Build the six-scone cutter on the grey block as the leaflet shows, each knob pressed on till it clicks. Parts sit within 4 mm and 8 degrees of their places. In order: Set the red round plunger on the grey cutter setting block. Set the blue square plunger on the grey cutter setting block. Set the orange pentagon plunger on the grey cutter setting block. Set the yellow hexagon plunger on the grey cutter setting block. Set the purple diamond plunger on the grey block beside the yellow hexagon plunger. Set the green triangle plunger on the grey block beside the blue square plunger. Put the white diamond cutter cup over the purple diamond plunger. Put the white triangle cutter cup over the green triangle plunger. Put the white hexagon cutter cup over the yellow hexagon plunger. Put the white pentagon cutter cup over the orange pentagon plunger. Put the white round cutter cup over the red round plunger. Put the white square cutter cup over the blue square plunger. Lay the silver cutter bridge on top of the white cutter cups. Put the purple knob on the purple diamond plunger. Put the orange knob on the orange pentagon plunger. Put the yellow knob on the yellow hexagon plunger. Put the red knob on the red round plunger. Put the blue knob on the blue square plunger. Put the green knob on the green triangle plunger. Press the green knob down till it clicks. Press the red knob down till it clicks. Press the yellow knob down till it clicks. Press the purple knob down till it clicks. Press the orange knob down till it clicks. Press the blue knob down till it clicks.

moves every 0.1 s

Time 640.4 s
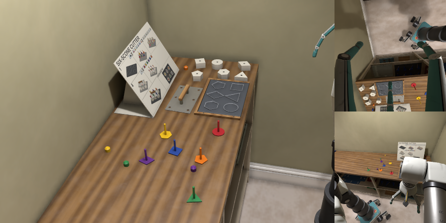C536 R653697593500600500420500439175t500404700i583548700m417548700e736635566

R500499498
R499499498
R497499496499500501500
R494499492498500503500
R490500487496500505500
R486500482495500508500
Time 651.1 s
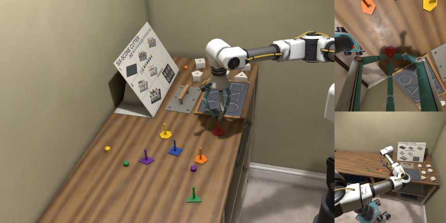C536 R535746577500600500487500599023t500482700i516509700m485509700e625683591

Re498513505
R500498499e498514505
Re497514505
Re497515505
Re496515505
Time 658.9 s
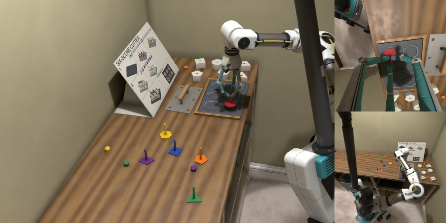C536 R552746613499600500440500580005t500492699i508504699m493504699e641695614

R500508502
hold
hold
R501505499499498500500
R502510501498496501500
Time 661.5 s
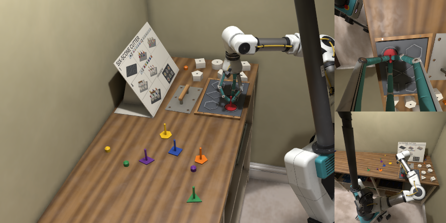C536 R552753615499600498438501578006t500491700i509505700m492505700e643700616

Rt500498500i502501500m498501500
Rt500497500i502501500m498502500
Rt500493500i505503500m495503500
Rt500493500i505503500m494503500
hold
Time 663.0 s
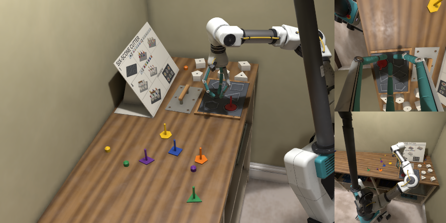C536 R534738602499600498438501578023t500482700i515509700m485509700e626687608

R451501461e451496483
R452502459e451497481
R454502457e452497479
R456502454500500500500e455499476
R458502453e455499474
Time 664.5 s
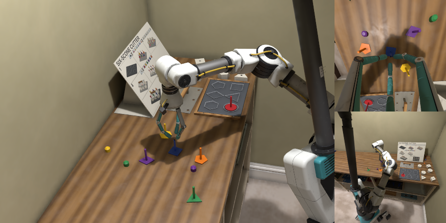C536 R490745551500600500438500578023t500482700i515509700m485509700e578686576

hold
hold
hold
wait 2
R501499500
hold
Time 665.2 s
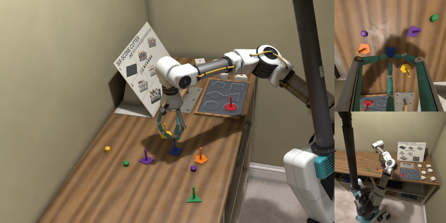C536 R490746551500600500438500578023t500482700i515509700m485509700e578686576

hold
R501499499
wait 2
R500500498
R500505498
R499511497
R499517498501500500500
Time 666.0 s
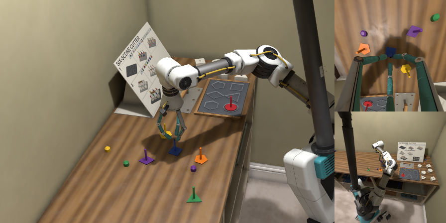C536 R490748551500600500438500578023t500482700i515509700m485509700e578687577

R499520498e497507502
R500517498
R500511499
R501505499
hold
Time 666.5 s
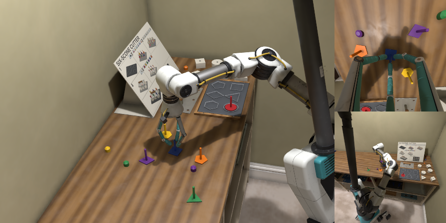C536 R490755551500600500438500578023t500482700i515509700m485509700e577689578

R500500499
hold
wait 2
Rt500503500i497498500m503498500
Rt500505500i495497500m505497500
Rt500505500
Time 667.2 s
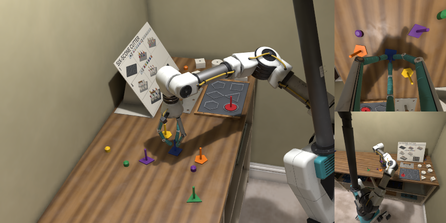C536 R490755551500600500438500578017t500485700i513507700m487507700e577689578

Rt500505500i495497500m505497500
Rt500505500i495497500m505497500
Rt500505500i495497500m505497500
Rt500505500i495497500m505497500
Rt500504498i495497497m505497497
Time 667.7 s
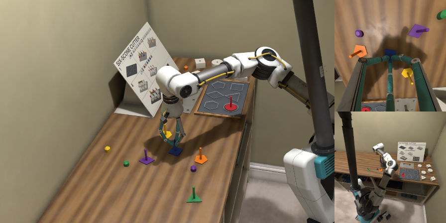C536 R490755551500600500438500578005t500491700i508504700m492504700e577689578

R501497499i494497497m506497497
R502489501
R506478506500499500500
R516475521500498500500
R527478537500497500500
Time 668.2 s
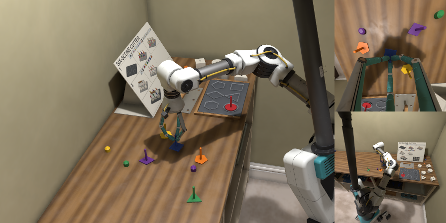C536 R492749553500600501437500577004t500491699i507504700m493504700e580687579

R536486549500497499500e534497534
R539491553500497499500e538499535
R540495552500497499500e539502535
R539497552500497500500e540504534
R539498553500496500500e541507531
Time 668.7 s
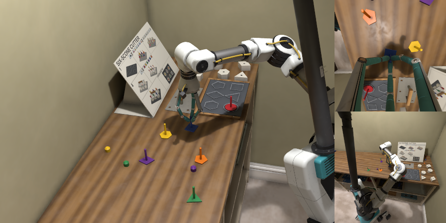C536 R508746577500600500433500574004t500491699i507504700m493504700e598686595

R539497553e540508528
R539496552500496499500e538508524
R538497552
R538496552500497499500
R538497552501497499500
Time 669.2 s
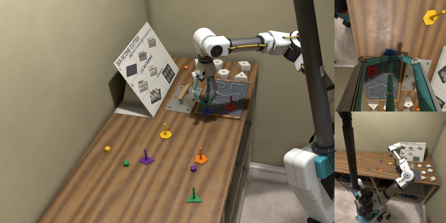C536 R526745601500600500429500571004t500491699i507504700m493504700e616689607

R537498553501496500500e533510515
R538497552501496500500e534509513
R539496552501496500500e531509511
R539497552500497499500e527511510
R538497552500497499500e524510508
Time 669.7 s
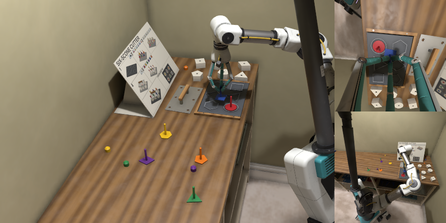C536 R543744626500600500425500566004t500491699i507504700m493504700e632693612

R538497552500497500500e524510507
R538496552501497500500
R537497549501497500500
R532502543
R525507535501498499500
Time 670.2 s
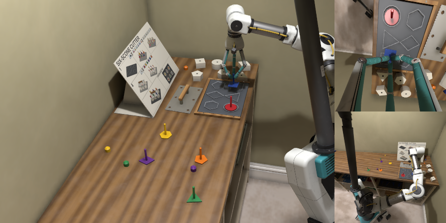C536 R560744649500600499422500563004t500491699i507504700m493504700e642697615

R516510521
R508511509
R502508501
hold
hold
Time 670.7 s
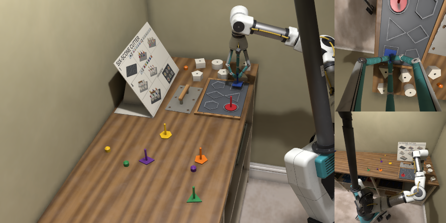C536 R564748655501600500422500562004t500491699i507504700m493504700e644700616

hold
Rt500503499i495496497
hold
R499498498
hold
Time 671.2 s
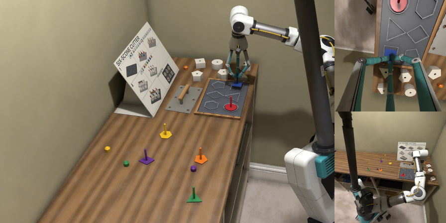C536 R564748655501600500422500562004t500491699i507504699m493504700e644700616

hold
hold
R499503497501497500500e501501500
R499507496501494500500
R499509496501494500500
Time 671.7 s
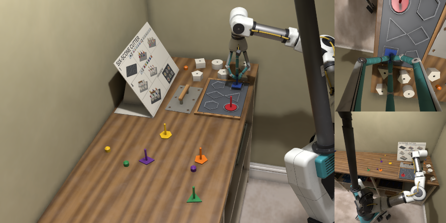C536 R564750655501600501419500559004t500491699i507504699m493504700e645700616

R499508497
R499506498i495497498m505496497
R500504498
hold
hold
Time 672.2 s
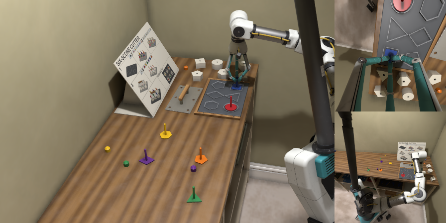C536 R564752654500600501418500557004t500491699i507504699m493504699e645702617

hold
Rt500503499i496498499m504498499
Rt500501500i499499500m501499500
Rt500499500i501500500m499500500
Rt500498500i501500500m499500500
Rt500498500i502501500m498501500
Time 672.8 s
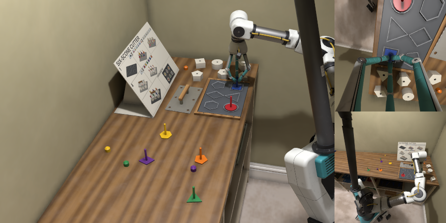C536 R564752654500600501418500557008t500489699i509504699m491504699e645702617

Rt500498500i502501500
Rt500495500i505503500m495503500
Rt500494500i506504500m494504500
hold
hold
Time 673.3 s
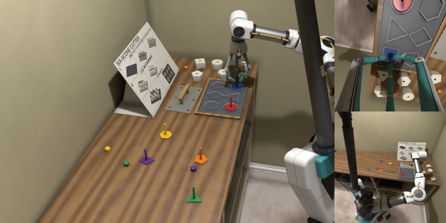C536 R564752654500600501418500557022t500483699i515509700m485509699e645702617

R500497498
R500487498
R499476496
R494464487e491479492
R489459474e490470489
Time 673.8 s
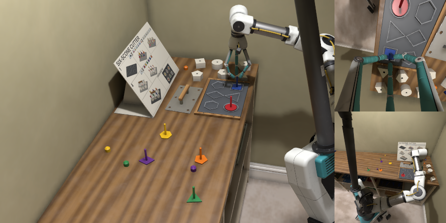C536 R563744652500600501418500557023t500482699i516509700m484509699e644698615

R484465459
R479479448
R476493443e492489494
R475498441
R476499439
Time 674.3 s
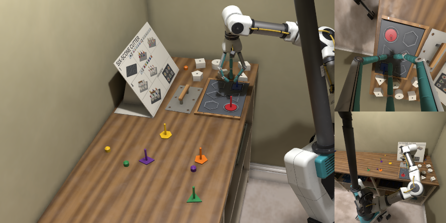C536 R553737629501600502418499557023t500482699i516509700m484509699e640689611

R476500439
R476501439
R475501440e482492493
R475501440e478488490
R476501440
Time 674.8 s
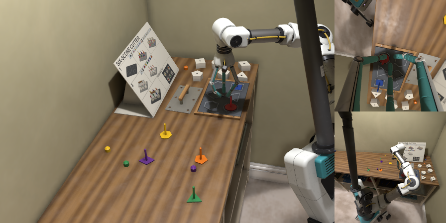C536 R542738602501600502418499557023t500482699i516509700m484509699e632684608

R476501440
R476501440
R475501441499500501500e472490486
R475501440
R476501440
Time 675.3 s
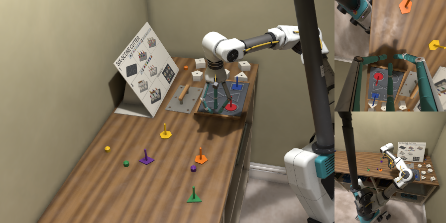C536 R531739576500600502418499557023t500482699i516509700m484509699e619678601

R476502440499500500500
R476502441
R475502441
R476501441
R477503443
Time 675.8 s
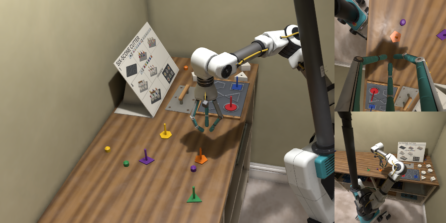C536 R520740549501600501418500557023t500482699i516509700m484509699e603675590

R480507451
R485511461
R491513477
R496513490
R499509497
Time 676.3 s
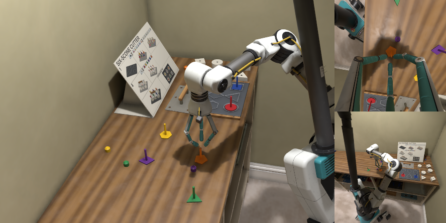C536 R515745537500600501418500557023t500482699i516509700m484509699e593675583

hold
hold
hold
R499505499499500500500
R497512500
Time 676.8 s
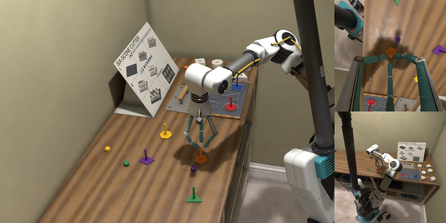C536 R515747537500600500418500557023t500482699i516509700m484509699e593676584

R497518500
R498520499
R499517498
R500513499
hold
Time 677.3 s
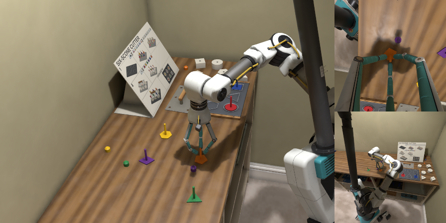C536 R514755537500600500418501557023t500482699i516509700m484509699e591680586

hold
hold
Rt500502500i497499500m502499500
Rt500505500i495498500m504498500
Rm504498500
Rt500505500i496497500m504498500
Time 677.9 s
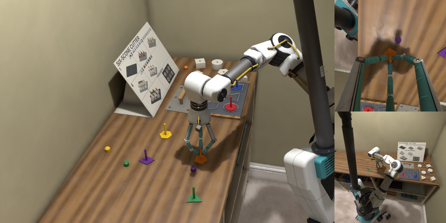C536 R514755537500600500418500557014t500487699i511507700m488507699e591680586

Rt500505500i496497500m504498500
Rt500505500i496497500m504498500
Rt500505500i495497500m504497500
Rt500499500i500499500m504497500
Rt500501499i498498499m501499499
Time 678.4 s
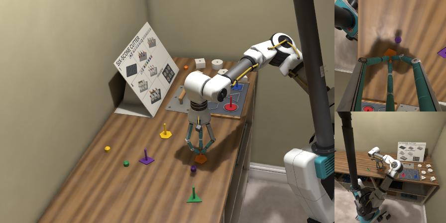C536 R514755537500600500418500557006t500490700i509505700m493504700e591680586

Rt500505498i493496497m505497498
R500499499t500507498m504498498
R502491500
R505483504t500504499m505497498e508493501
R514477515500499501500
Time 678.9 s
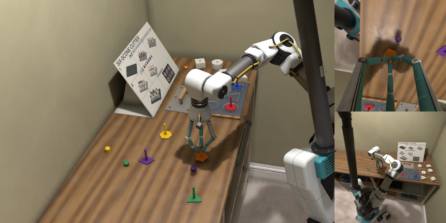C536 R515752538500600500418500557005t500492699i507505700m493504699e593679586

R524477528500498500500
R532480538500497500500
R535483541
R535484541500497499500e542501524
R534485539
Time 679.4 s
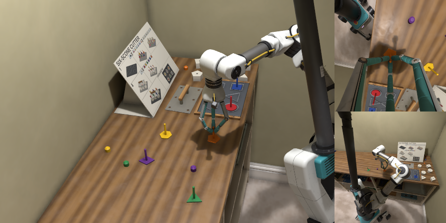C536 R529743556500600499416500554005t500492699i507505700m493504699e609678596

R528488533501498499500
R520490524
R511494512i495495498
R504497504
hold
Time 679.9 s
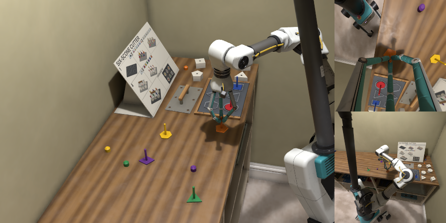C536 R536740564500600500415500553004t500492699i508504700m493504699e619678601

hold
hold
hold
B502498504
B507492516
B514484533
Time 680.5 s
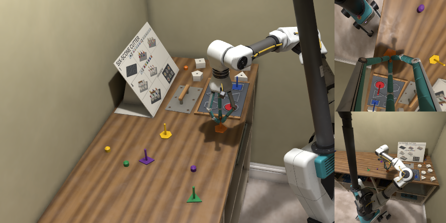C536 R535740564500600500414500551004t500492700i508504700m493504699e617678602

B521476548
B527471559
Ri494497497m504497498 B530469566
B530469567
B528472562
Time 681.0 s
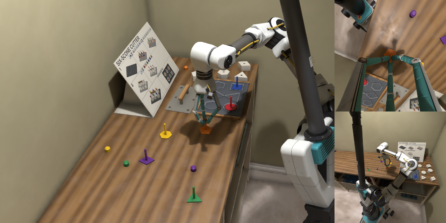C536 R519741564500600500405500531004t500492699i508504699m493504699e591678619

B523476552
R499499496500500500500 B517483539
B510490523
hold
hold
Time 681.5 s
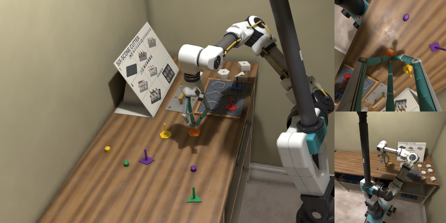C536 R509741561500600500402500519004t500492699i508504699m493504699e574678624

hold
hold
R501499501
hold
hold
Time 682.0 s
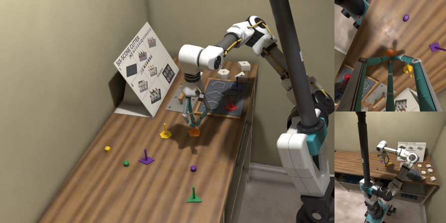C536 R510741561500600500402500520004t500492699i508504699m493504699e575678624

hold
hold
R504499509
R508499522500499500500
R514500539500498500500
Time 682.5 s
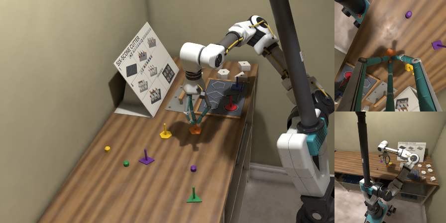C536 R511740566500600500402500519004t500492699i508504699m493504699e577679627

R518500551500497500500
R520500558500497500500e538515533
R521500560501497500500
R521500560501497500500
R521500559
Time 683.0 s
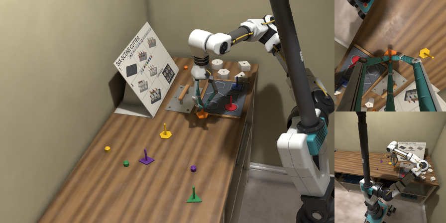C536 R520741592500600499401500514004t500492699i508504699m493504699e593686641

R521501560501497499500
R520500560501497499500e536519520
R520500559501497499500e537517517
R520500559501498500500
R521500559501497500500
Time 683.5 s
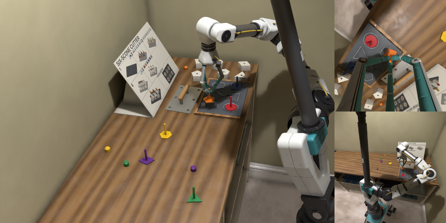C536 R529742617500600500401500511004t500492699i508504699m493504699e610694650

R521500560e531514510
R521499560501497499500e532508506
R520499559501497500500e528508505
R520500558501497500500e524511505
R519501556
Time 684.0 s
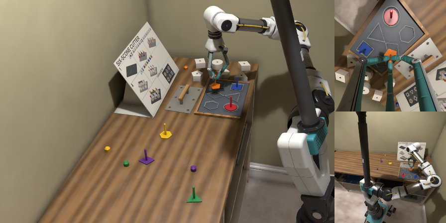C536 R539742648500600499400500506004t500492699i508504699m493504699e624699654

R517505548501498500500
R514509538
R509512523
R504512510t500505498i495497498m504496498
R501508502
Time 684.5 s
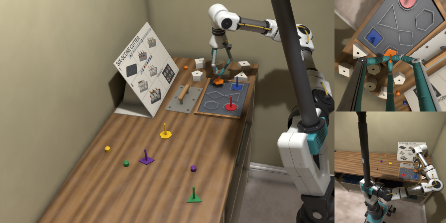C536 R543747661500600500400500504004t500492699i508505699m493504699e630705655

hold
hold
hold
R499500498500505499500
R499502498499510498500
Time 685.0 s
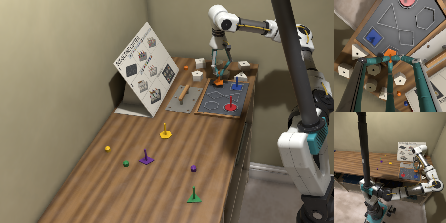C536 R543748661501600500400501507004t500492699i508505699m493504699e630705655

R499504498499510497500
R500505498499507498500
R500505498
R500505498
R500505499
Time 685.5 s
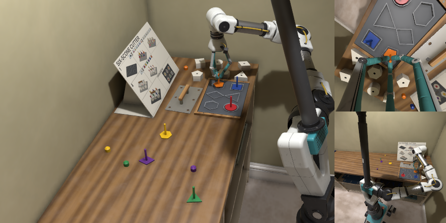C536 R543751661503600499401503516004t500492699i508505699m493504699e628706656

R500504499
hold
hold
hold
Rt500504499i496497499m503498499
Rt500501500i499499500m501499500
